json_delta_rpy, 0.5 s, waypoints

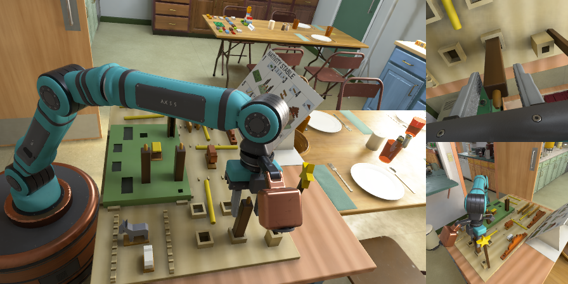R 863 -393 1041, 4 -20 -98, 98 21 0, 44. Base. Camera 735 -804 1530, 5 80 -60, 99 4 14

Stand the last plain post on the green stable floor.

{"arm": {"position": {"x": -0.8, "y": -0.3, "z": -2.0}}, "base": {"forward": 0.0, "left": 0.1, "turn_left": 0.0}}
